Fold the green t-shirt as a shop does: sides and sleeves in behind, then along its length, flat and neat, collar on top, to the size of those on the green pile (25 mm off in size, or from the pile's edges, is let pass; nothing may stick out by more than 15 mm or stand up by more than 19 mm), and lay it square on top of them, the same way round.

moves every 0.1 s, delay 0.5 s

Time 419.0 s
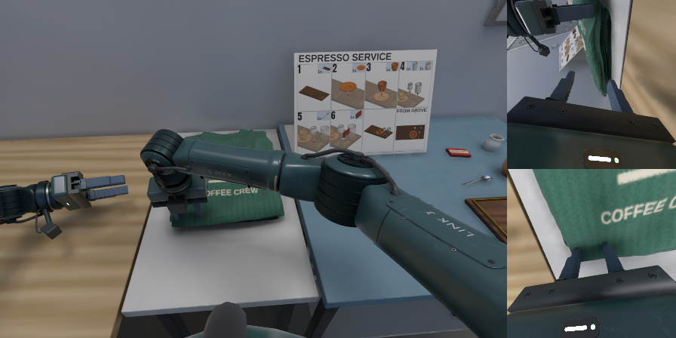C541 R461618344499599514600500509040e532561311 L422606359590517539467587537060e381550279 E495542

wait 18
R501492500
R501482501
R500477501
R500477501
R501478501
R502478501
R510481500
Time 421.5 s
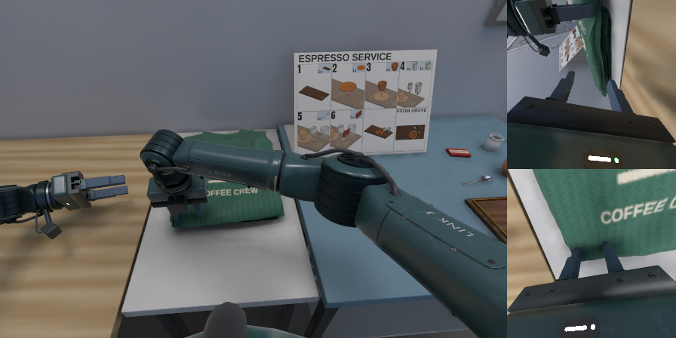C541 R462616344499599514600500509040e532559312 L422606359590517539468587537060e381550279 E495542

R519485500
R522486501
R522486500
R522486499
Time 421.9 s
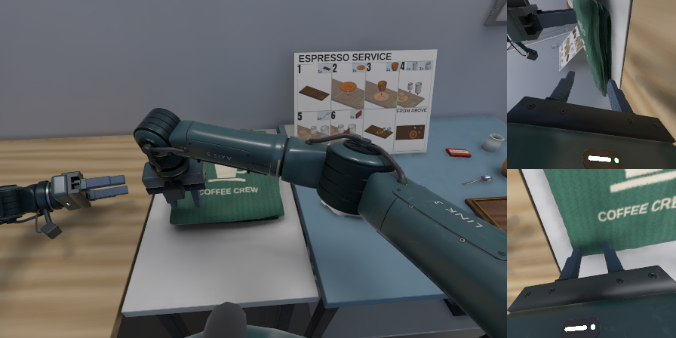C541 R462606345499599514600500509040e533555313 L422606359590517539468587537060e381550279 E495542

R523486500
R523486501
R521487500
R512492500
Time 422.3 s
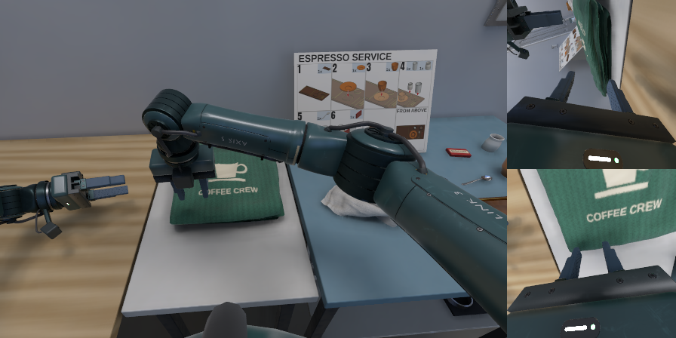C541 R468600345498599514600500509040e540553315 L422606359590517539468587537060e381550279 E495542

R504498500
hold
hold
R516497496501500500506
